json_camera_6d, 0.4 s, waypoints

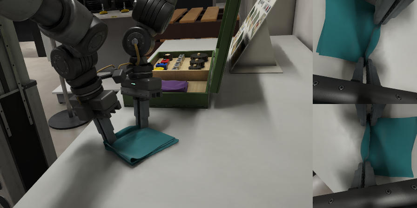R -115 82 666, 28 86 43, 82 2 -57, 4. L -38 49 724, 2 98 21, -71 -13 69, 8. Base. Camera 356, -9 -91 -41
{"right": {"position": [-0.115, 0.082, 0.666], "rotation": [0.501, -0.510, 0.699, 0.821, 0.023, -0.571], "gripper": 0.004}, "left": {"position": [-0.038, 0.049, 0.724], "rotation": [-0.707, 0.167, -0.687, -0.707, -0.134, 0.694], "gripper": 0.008}, "base": [0.000, 0.000, 0.000]}

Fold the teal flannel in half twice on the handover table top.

{"right": {"position": [-0.115, 0.075, 0.661], "rotation": [0.570, -0.500, 0.652, 0.775, 0.065, -0.628], "gripper": 0.000}, "left": {"position": [-0.037, 0.041, 0.719], "rotation": [-0.724, 0.161, -0.671, -0.690, -0.134, 0.711], "gripper": 0.003}, "base": [0.000, 0.000, 0.000]}
